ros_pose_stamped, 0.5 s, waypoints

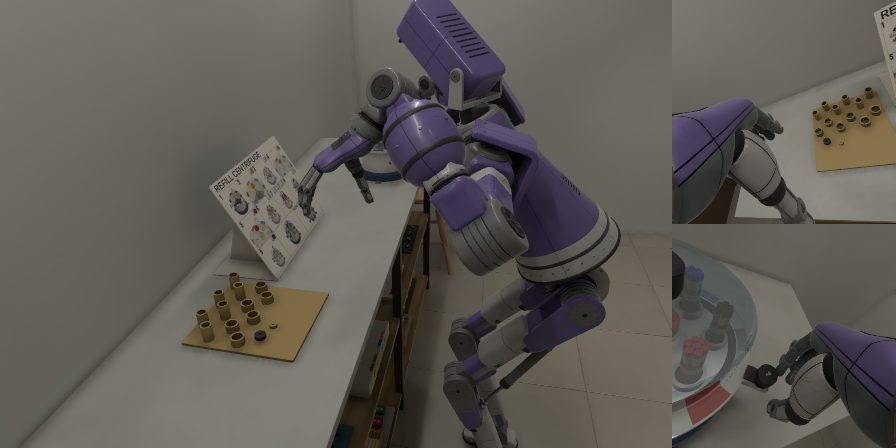R 377 -721 137, 0 1 -100, 78 -62 -1, 29, tips 16 26 124, 24 71 125, 6 69 125, -10 40 66. L 330 400 341, 0 0 -100, -92 -39 0, 96, tips 15 12 123, 21 -106 124, 4 -106 125, -13 -107 122. Base. Camera 62 1223 731, 28 -85 -45, -96 -28 -7
right_pose: {position: {x: 0.3768, y: -0.7215, z: 0.1365}, orientation: {x: -0.901, y: -0.433, z: 0.000, w: 0.003}}
right_gripper: {position: 0.0287}
right_thumb: {thumb_x: 0.0161, thumb_y: 0.0261, thumb_z: 0.1243}
right_index: {index_x: 0.0242, index_y: 0.0709, index_z: 0.1255}
right_middle: {middle_x: 0.0059, middle_y: 0.0686, middle_z: 0.1250}
right_ring: {ring_x: -0.0098, ring_y: 0.0401, ring_z: 0.0655}
left_pose: {position: {x: 0.3297, y: 0.3996, z: 0.3406}, orientation: {x: 0.833, y: -0.553, z: 0.000, w: 0.000}}
left_gripper: {position: 0.0960}
left_thumb: {thumb_x: 0.0151, thumb_y: 0.0120, thumb_z: 0.1231}
left_index: {index_x: 0.0211, index_y: -0.1057, index_z: 0.1242}
left_middle: {middle_x: 0.0040, middle_y: -0.1062, middle_z: 0.1253}
left_ring: {ring_x: -0.0125, ring_y: -0.1069, ring_z: 0.1215}
base: {forward: 0.0000, left: 0.0000, turn_left: 0.000}

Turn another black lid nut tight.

right_pose: {position: {x: 0.3916, y: -0.6889, z: 0.1383}, orientation: {x: -0.904, y: -0.428, z: -0.001, w: -0.002}}
right_gripper: {position: 0.0277}
right_thumb: {thumb_x: 0.0149, thumb_y: 0.0265, thumb_z: 0.1240}
right_index: {index_x: 0.0232, index_y: 0.0675, index_z: 0.1255}
right_middle: {middle_x: 0.0058, middle_y: 0.0685, middle_z: 0.1250}
right_ring: {ring_x: -0.0098, ring_y: 0.0401, ring_z: 0.0656}
left_pose: {position: {x: 0.3302, y: 0.3999, z: 0.3404}, orientation: {x: 0.833, y: -0.553, z: 0.002, w: 0.002}}
